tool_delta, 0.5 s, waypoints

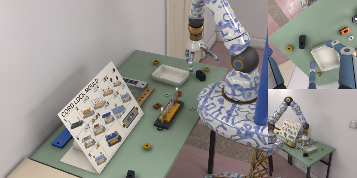R 253 1101 1765, 1 100 -1, -100 1 -5, 129, tips 0 -116 123, 44 25 147, -44 25 147. Base. Camera 1209, -3 57 82, 100 5 0

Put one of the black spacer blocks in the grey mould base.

R463441535499498459501t500499499i500500500m500500500
